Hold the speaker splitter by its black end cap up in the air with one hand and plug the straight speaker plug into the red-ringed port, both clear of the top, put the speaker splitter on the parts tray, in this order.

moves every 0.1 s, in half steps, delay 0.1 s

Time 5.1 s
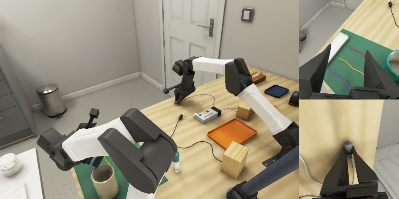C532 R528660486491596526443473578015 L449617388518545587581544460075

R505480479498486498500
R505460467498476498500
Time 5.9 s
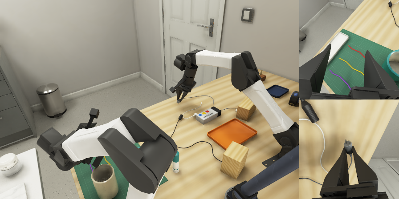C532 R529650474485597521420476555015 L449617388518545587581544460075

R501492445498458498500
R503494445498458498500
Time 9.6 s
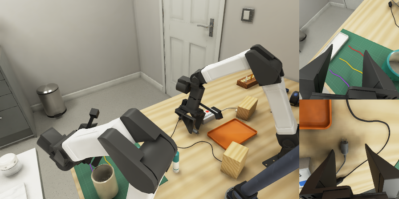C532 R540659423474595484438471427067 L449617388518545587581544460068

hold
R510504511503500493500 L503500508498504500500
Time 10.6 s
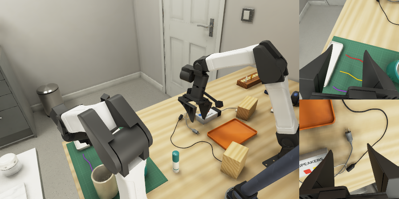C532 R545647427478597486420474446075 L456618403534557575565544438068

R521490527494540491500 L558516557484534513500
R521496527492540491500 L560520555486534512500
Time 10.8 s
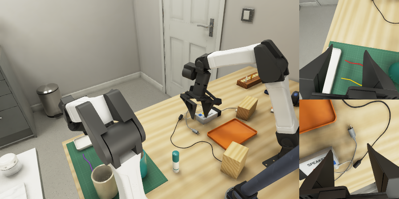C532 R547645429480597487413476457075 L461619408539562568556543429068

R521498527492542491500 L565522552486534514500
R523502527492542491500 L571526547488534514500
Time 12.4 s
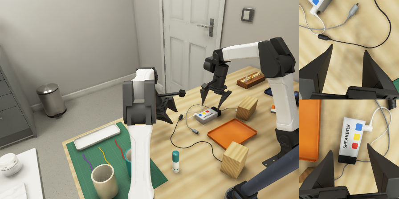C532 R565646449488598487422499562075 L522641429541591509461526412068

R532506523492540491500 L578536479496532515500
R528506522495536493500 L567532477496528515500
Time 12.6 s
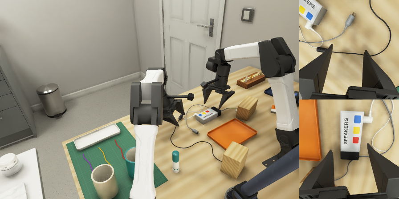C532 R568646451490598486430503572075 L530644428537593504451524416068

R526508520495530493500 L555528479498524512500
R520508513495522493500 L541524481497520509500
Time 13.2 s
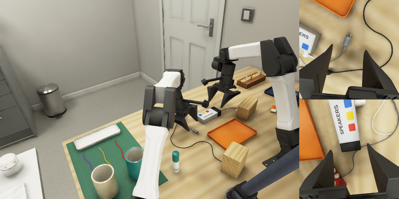C532 R573647455491598485447508584075 L541649423530595498436518425068

hold
R502514502500502498500 L506510501497508496464
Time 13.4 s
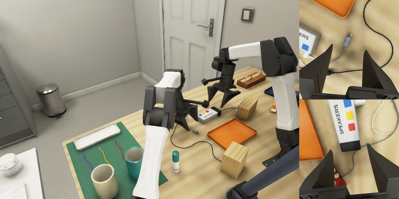C532 R573647455491598485447508584075 L541649423530595498436518425068

R505528503 L511514504497516492500
R507544503497502496500 L519518505498524486500
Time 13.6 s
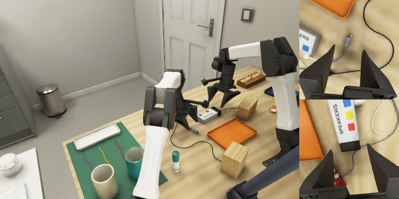C532 R573647455491598485447508584075 L541649424531595497435519426059

R504556499497500496500 L521522503497528482500
R506558499499500496500 L516536501497524484500
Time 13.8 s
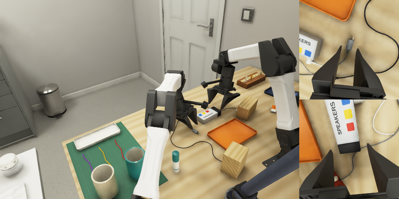C532 R573652455492598485447509584075 L543651425535593494430522432032

R508552497499500496500 L510552498496516490500
R506540497 L501552496
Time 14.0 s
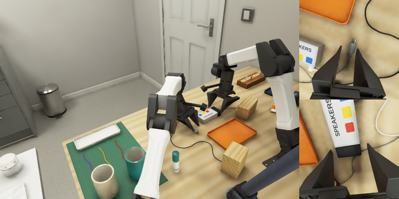C532 R573657455493599485447509584075 L545655425539591490426525438032

R506530497 L500534500500502498500
R500498500500500500500 L500500500500500500500
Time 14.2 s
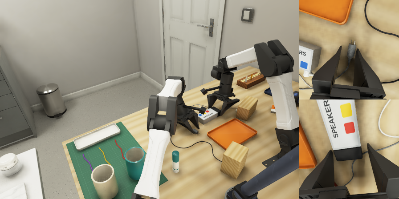C532 R574660455493599485447510584075 L545658425540591489425526439032

hold
hold
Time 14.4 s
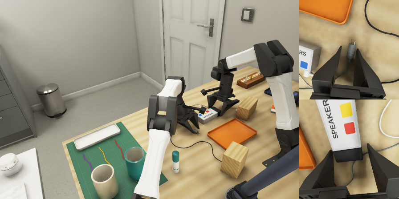C532 R574660455493599484447510584075 L546658425540591489425526439032

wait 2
R500504498500500500460 L495504497500500500468
R499510496500500500460 L491506493
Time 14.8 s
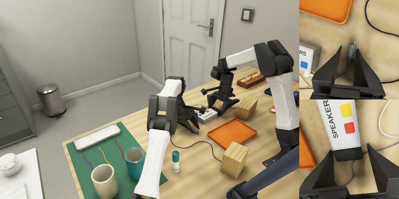C532 R574660455493599484447510584075 L545658425540591489425526439032

R499508496500500500460
R500504498500500500460 L495504495
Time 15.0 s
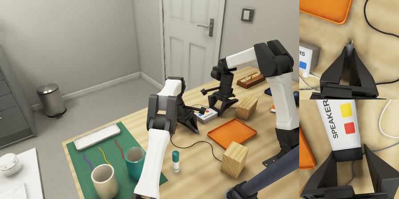C532 R574661455493599484447510584053 L545658424540591489426526438015

R500506498500500500490
R500506498500500500490
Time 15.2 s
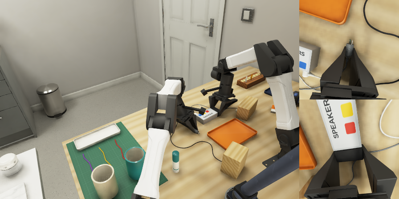C532 R574660455493599485447510584053 L545658424541591490426526439015

R500506498500500500490
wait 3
R501488496 L494492499502502500500
R503468493 L492478503505502495500
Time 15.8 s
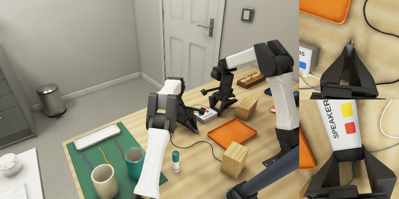C532 R574660455493599485447510584052 L545658424541591490426526439015

R505442481500498502500 L491454506511504490500
R509420468503498506500 L489432510514504488500
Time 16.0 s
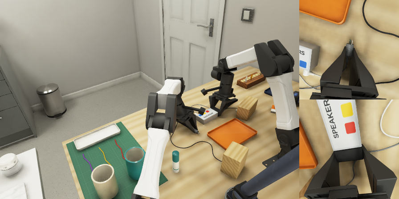C532 R574659454494598484447511584052 L544657424541591491425528439015

R518418446504498512500 L490416512520504485500
R524430425503498516500 L489410510523506482500
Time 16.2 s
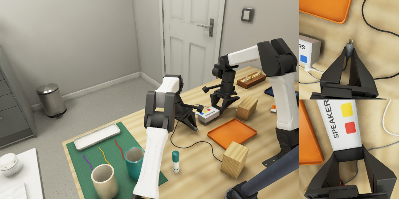C532 R575653451494598484447510584052 L543652425544589493426532441015

R530452408501496518500 L493406505525506480500
R526464400501496518500 L498408502525506480500
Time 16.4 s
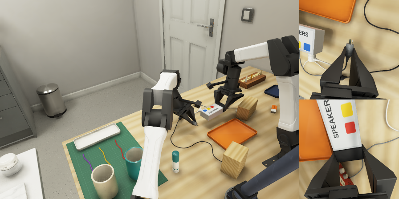C532 R578647446490598486446507584052 L542645426549587499427540445015

R513472396501496520500 L508420501525506482500
R498470399502496522500 L516432499525508482500
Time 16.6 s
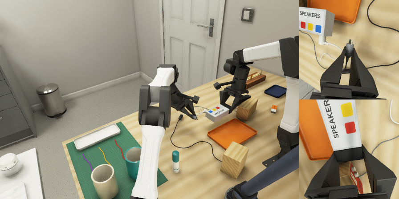C532 R581644437485598486444503583052 L542636426554584505429549450015

R473464411504496522500 L524446498525506482500
R452458427503496518500 L534458496523506482500
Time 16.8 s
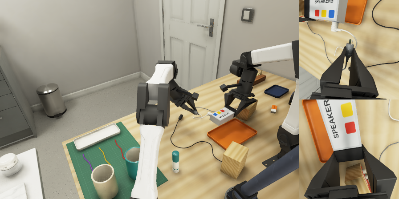C532 R582642428480597487443500582052 L544630426559580509430556456015

R442456443501496516500 L538468494520506485500
R446458456498498512500 L537474492516506487500
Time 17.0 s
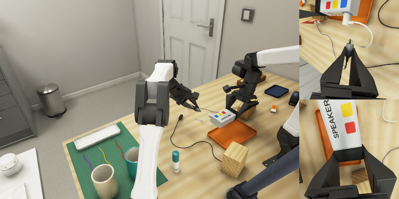C532 R578638421476596488442495581052 L546627426563576514433563461015

R458466466498498511500 L529480491513504490500
R468472475 L521482493509504492500
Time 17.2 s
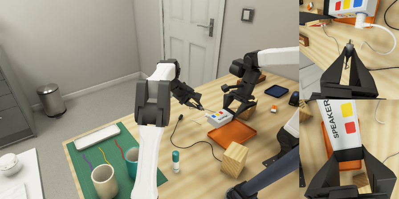C532 R573635417473595488442494581052 L549625426566573517435567466015

R479478483499500508500 L513486496
R487484492 L508490497
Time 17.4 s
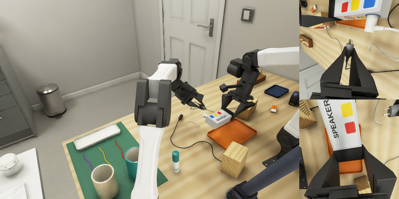C532 R571634414472595487441494581052 L551624425568571518436570468015

hold
hold
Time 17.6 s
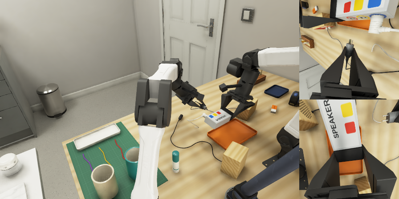C532 R570633414471595488441493581052 L552624425568571518436570469015

hold
L511490490501498494500
L519490481502498489500
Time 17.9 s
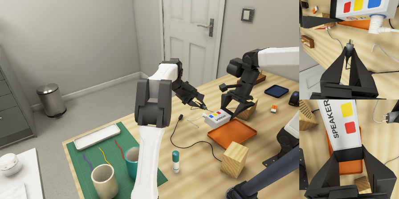C532 R570633414471595488441493581052 L552624425568571519436570469015

L523492470502498488500
L523494468500500490500
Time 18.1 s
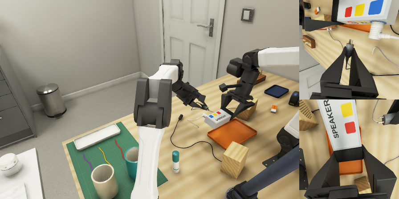C532 R570633414471595488441493581052 L554623423570568519439572468015

L518496473
L515496479501500496500
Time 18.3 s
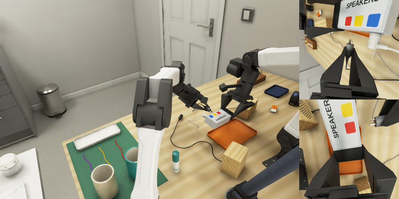C532 R570633414471595488441493581052 L556624420572567519441574468015

L510496486
hold
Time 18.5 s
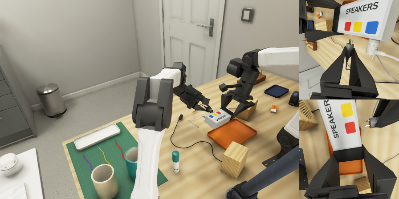C532 R570633414471595488441493581052 L557624419573566520441574468015

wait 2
R491490497 L504492497
R490490500
R490490502499502506500 L504492497502502498500
R488490504501502506500
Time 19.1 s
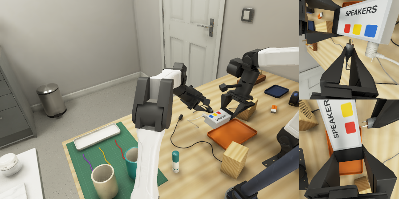C532 R570633414471595488441493581052 L557624418573566520441574468015

R485488507503502508500 L507492493502504498500
R484488511504502510500 L509492490502504498500
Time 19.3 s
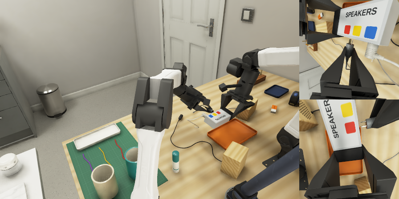C532 R570633414471595488442493581052 L557624418573566519442575468015

hold
R485488507
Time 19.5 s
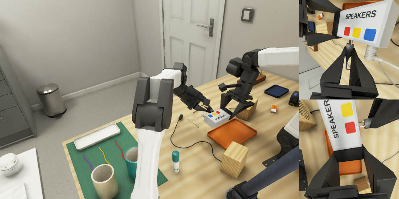C532 R570633415471595489443492582052 L557624418573565519441575469015

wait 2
L505494491
L505496491500502500500
R485486505502502510500
L503496491
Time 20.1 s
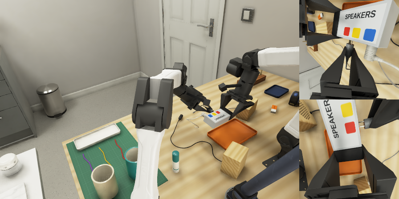C532 R570633415471595489442492581052 L557624418573566520441574469015

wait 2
R472480525509504517500 L515498469491508497500
R459472547518508523500 L525496445483514495500
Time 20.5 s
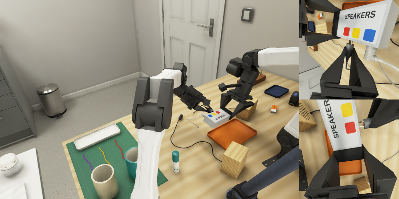C532 R570633415470595489443492582052 L557624418573566519441574469015

R443458572527514530500 L537494417472522492500
R427446599537518539500 L548492387462530488500
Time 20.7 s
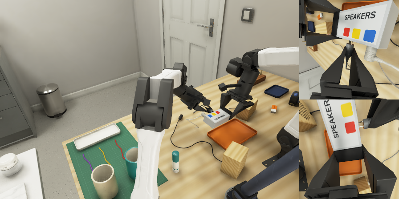C532 R569633415470595489443491582052 L558624417573566519441574468015

R413428626547524549500 L560490356451536486500
R401410652556528558500 L571488328440542481500
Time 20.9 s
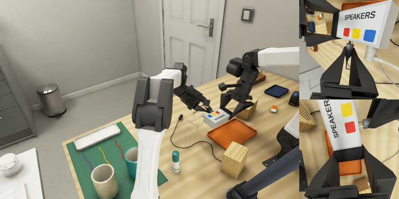C532 R569633415469595489443491582052 L558624417573566518441574469015

R387388677566534568500 L579484299430548479500
R378368698573538575500 L585482273420554479500
R375364703575538577500 L586484269418554479500
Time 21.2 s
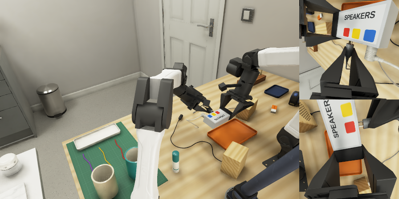C532 R569632416469594490444490582052 L558623416574565517441575469015

R378368698575536575500 L583484276
R389386676566532566500 L575490301428546483500
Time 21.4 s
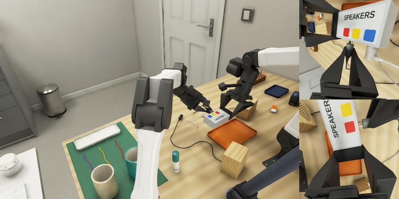C532 R569632416469594490444490582052 L559623415574565517441575470015

R403408652556528556500 L568494331439540486500
R417430625546524547500 L558498361450532490500
R433448596536518537500 L547498393462526492500
R450464567525512526500 L536500425473516494500
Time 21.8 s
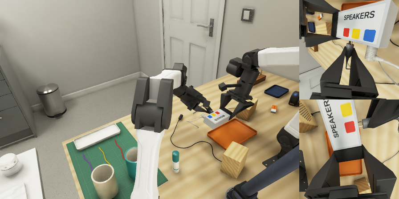C532 R569632415469595489443491582052 L558624416573565518441575470015

R464476540517506519500 L526500451483510497500
R466478538515506518500 L525500455483510497500
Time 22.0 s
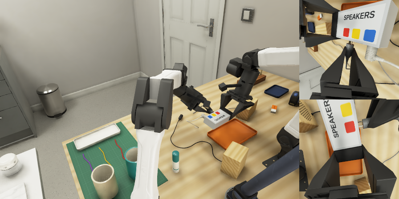C532 R570633414470595488443492582052 L558624416573566519441575470015

R464476540 L523498456485510496500
R464476540
hold
R466478538 L523496458485510494500
R470482527511506516500 L515496469488506490500
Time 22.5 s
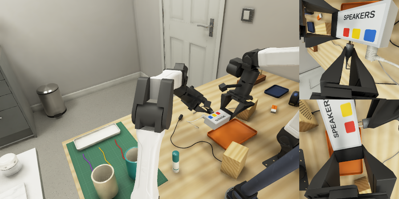C532 R570633414471595488442492581052 L558624417572566520440574470015

R476484516506504511500 L507496481491502485500
R482486513504504512500 L506496485493502481500
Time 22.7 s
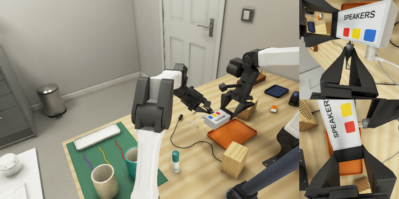C532 R570633414471595488442492581052 L558624417573566520441575469015

R482486513504504510500 L504496485493502483500
R475484518506504513500 L509494478492504487500
